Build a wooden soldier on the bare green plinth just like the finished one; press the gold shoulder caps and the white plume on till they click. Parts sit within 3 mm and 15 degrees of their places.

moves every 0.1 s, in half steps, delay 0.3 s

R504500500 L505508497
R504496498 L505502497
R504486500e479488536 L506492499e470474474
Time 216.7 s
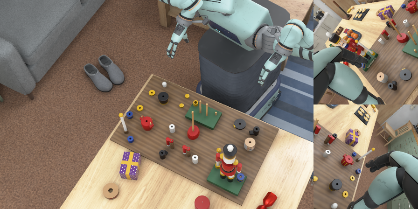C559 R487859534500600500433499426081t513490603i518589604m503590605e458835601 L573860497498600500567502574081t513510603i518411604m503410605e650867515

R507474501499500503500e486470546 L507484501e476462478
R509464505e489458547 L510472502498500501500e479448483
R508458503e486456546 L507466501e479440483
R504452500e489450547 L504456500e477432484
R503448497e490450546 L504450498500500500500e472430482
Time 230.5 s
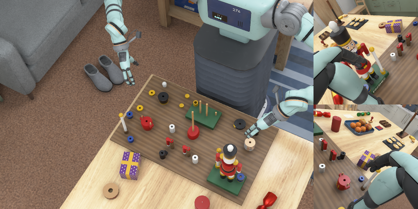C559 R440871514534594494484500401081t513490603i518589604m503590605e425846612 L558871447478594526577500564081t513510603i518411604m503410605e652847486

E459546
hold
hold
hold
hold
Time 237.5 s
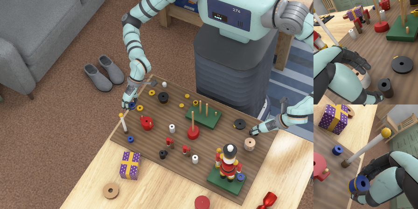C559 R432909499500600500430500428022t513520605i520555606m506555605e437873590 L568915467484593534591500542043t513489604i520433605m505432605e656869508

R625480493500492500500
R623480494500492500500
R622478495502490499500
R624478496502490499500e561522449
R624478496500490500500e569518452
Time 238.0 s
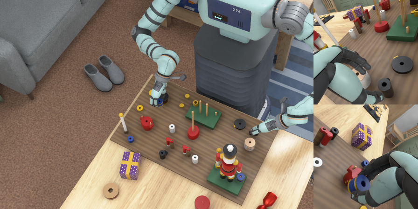C559 R466901497500600500437500422022t513521604i520555606m506555605e448881578 L568915467484593534591500542043t513489604i520433605m505432605e656869508

R623478497500490500500e577518457
R623480497502490499500e581512461
R622482495502490499500e581504465
R615486497500492500500e562494467
R591504499500494500500e516486472
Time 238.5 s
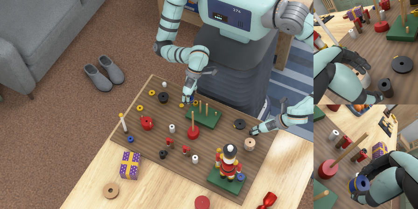C559 R500894495500600500445500417022t513521604i520555606m506555605e472890564 L568915467484593535591500542043t513489604i520433605m505432605e656869507

R564528498500494500500e469480474
R535554501e430476478
R510574501e413476485
R498580501e418478494
R498576501e434480496
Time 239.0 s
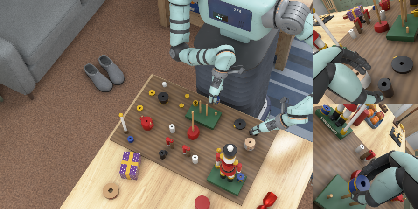C559 R524897494500600500450500413022t513521604i520555606m506555605e490890556 L568915467484593534591500542043t513489604i520433605m505432605e656869507

R501558502e451484498
R501538502e463488500
R501518502e472490500
Re477490499
hold
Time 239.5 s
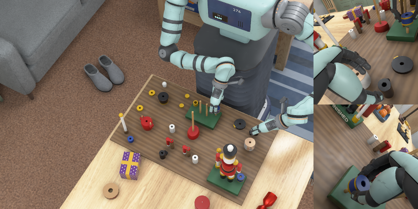C559 R524916494500600500450500413022t513521604i520555606m506555605e477887555 L568915467484593534591500542043t513489604i520433605m505432605e656869507

hold
R504502502498500501500 L502518508498502501500t500497500i500502500m500502500
R504504502497500502500t502512498m499495498 L499536514t500495500i500505500m500504500
R504508502497500502500 L497540515t500495500m500504500
R503510501 L496536514t500495500i500505500m500504500
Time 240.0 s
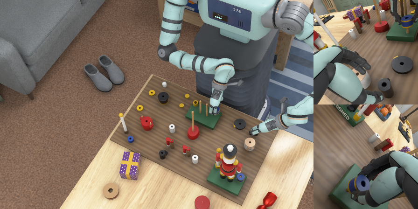C559 R524917494500600500450500413022t513521604i520555606m506555605e476886555 L568915467484593534591500542043t513489604i520433605m505432605e656869508

R503512501 L497528511t500496500i500504500m500504500
R503516501 L502520508t500496500i500504500m500504500
R503518501 L503510505t500496500i500504500m500504500
R504518502 Lt500496500i500504500m500504500
R504514502 Lt500496500i500504500m500504500
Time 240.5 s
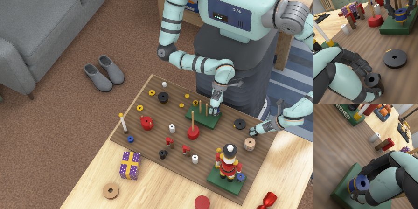C559 R524920494500600498450498413022t513521605i520556606m505555605e476886555 L566924471484593534591500541030t513482604i520440605m505439605e653874511

R503510501 L504502500t500496500i500504500m500504500
Lt500499500i501500500m500504500
Lm500499500
Lt500496499i500502500m500501500
Lt500491498i499504499m500502499
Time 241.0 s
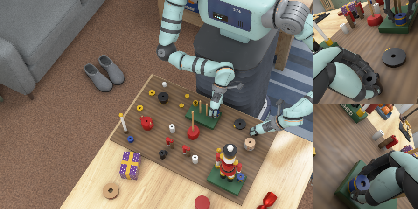C559 R524924494499600498450498413022t513521605i520556606m505555605e475886555 L566925471484593534591500541021t513478605i520445605m505444605e653874511

Lt500494498
Lt500494499
R504502502 Lt500494499m500503499
R504504502 Lt500493498
Lt500492498i500504499m500504499
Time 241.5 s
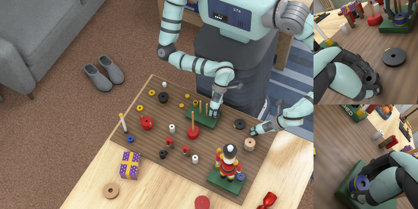C559 R524924494500600498450498413022t513521605i520556606m505555605e475886555 L566925471484593534591500541020t513477604i520445605m505444605e653874511

hold
hold
Rt500506499i499496499m500498499 L503490501i499504499
Rt501500500i500499500m500499500 L503482501500504500500t501492498
Rt500499500i500501500m500501500 L504482502500522500500m500505498
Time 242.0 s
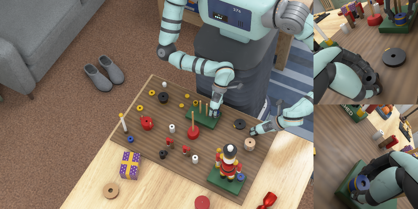C559 R524924494500600498450498413022t513521605i520556606m505555605e475886555 L566925471484593534591500541019t513477604i520445605m506444605e653874511

Rt500498500i500502500m500502500 L504486502500540500500t501491498i499504499e473498449
R503502501t500498500i500502500m500503500e478490494 L504490502500548500500
Rt500497500i500503500m500503500 L503492505500552500500i499505499
Rt500493500i500508500m500508500 L503490505500552500500t500490498
R504496502t500489499i500513499m500513500 L503490505500552500500
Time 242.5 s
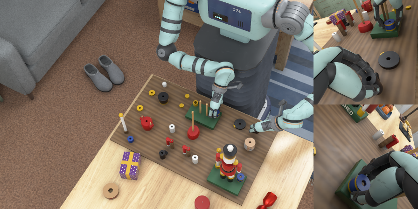C559 R524924494499600498450498413025t513519605i520557606m505556605e475886555 L566922472490593536597500526019t513477604i520445605m506444605e652872506

R504480502t500486499i500515499m501516500 L503492505500552500500
R504460502t499490500 L504492507502550499500
R502432503e490496499 L504494507502548499500
R495406503t500498500e495496498 L503500505500544500500
R476408507499496498500e480496505 L502506503500534500500
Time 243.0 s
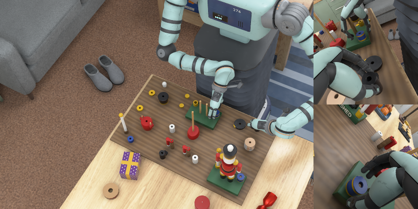C559 R524921494500600498450498413053t513506604i520572605m505572605e475886555 L567919473511593535596500471019t513477604i520446605m506445605e645869494

R454424512498492497500e450492513 L503514505500524500500
R424448516497490495500e404476525 L503520505500514500500
R401468520497488490500e363458543 L504522502500506500500
R389478527499484489500e349444570 L501520502
R383486532499484489500e357438597 L503516501
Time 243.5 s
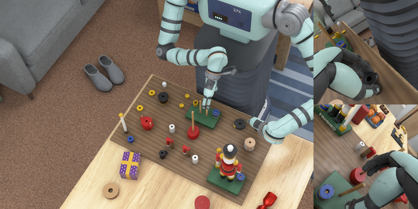C559 R516899495503600497454499411060t513503605i520576605m506576605e475887557 L567920474522593530581500441019t513477604i520446605m506445605e637868486

R386488537496484489500 L504512502
R388488545497484490500 L504510502
R390488553499484489500
R394490556499484489500
R402492554497486490500
